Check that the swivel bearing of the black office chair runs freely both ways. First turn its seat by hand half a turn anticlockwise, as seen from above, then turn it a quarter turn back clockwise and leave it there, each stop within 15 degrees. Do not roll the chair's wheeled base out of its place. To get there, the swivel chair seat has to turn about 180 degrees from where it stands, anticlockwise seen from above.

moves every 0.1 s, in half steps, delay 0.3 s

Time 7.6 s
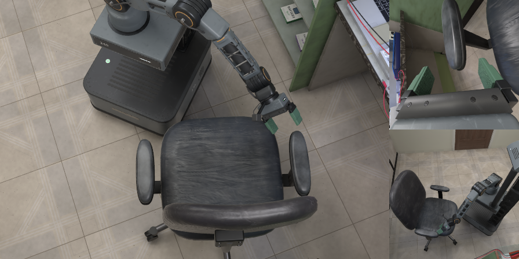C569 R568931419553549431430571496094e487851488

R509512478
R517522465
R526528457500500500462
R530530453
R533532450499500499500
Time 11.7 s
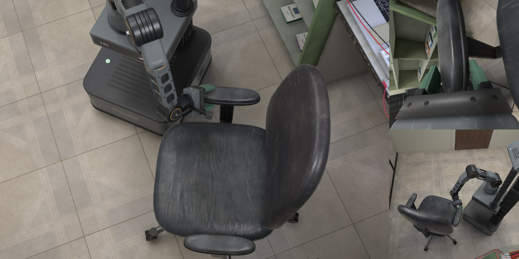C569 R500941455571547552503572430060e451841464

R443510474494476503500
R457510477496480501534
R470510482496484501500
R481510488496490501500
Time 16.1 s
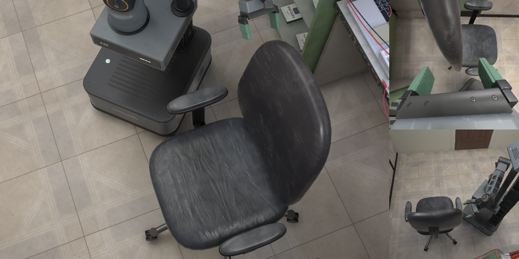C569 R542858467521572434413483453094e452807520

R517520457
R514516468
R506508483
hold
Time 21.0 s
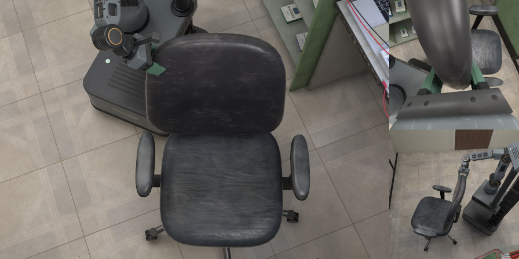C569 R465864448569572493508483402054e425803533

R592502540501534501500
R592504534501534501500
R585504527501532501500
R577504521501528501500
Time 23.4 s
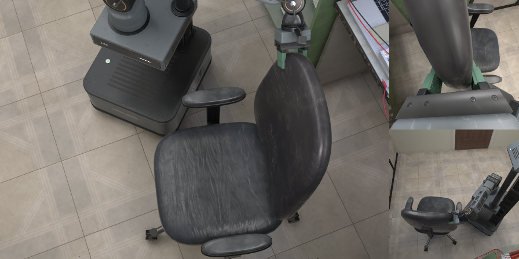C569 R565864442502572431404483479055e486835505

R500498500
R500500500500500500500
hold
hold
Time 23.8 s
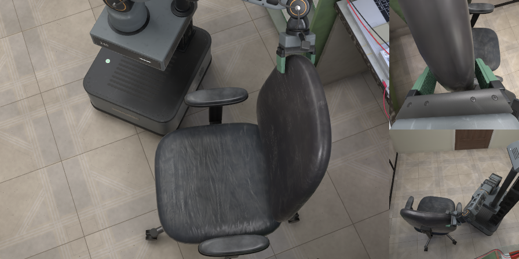C569 R566864440501573431403483481086e487838504

hold
R498496515
R495490532
R490482551
R482476563
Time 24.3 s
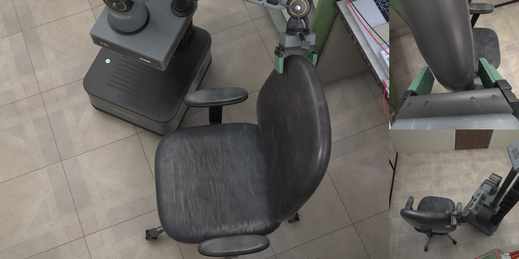C569 R566864440501573431403483481094e487837505

R466470572
R449468569
R430468551
R418472532500500500500
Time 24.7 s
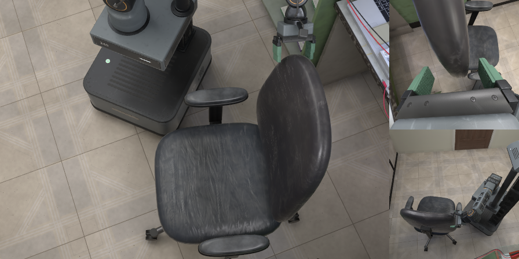C569 R563860452501573431403483481094e480827512

R408474512
R407478499
R414482493
R425484490
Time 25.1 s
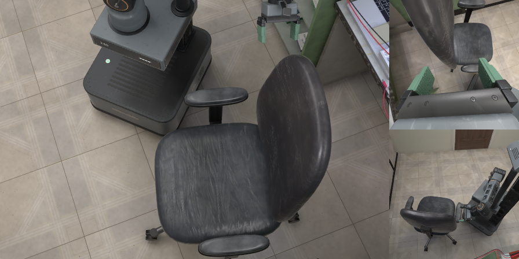C569 R550854461502572431403483480094e468815516

R441488489
R456492491
R476496495
hold
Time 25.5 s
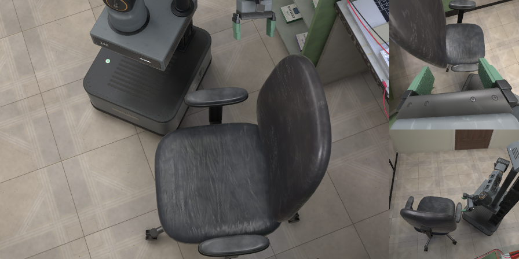C569 R530850460502572431403484480094e448806520

hold
hold
hold
hold
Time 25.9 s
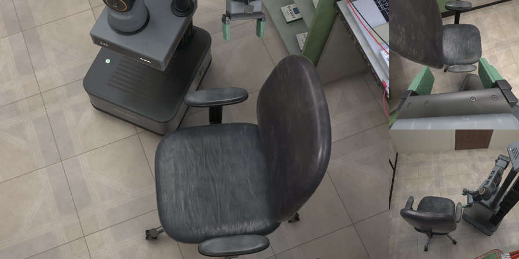C569 R526849459501572431403483480094e445805520

hold
hold
hold
hold
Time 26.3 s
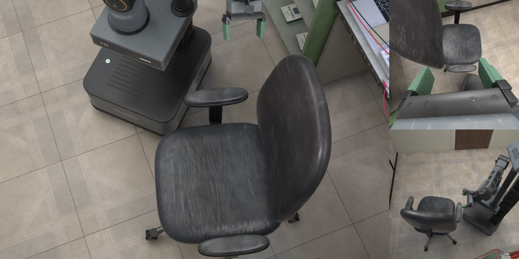C569 R526849459501572431403483481094e446805520

hold
hold
hold
hold
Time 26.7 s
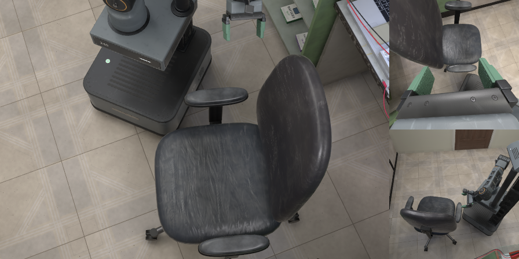C569 R526849459501572431403483481094e446805520

done
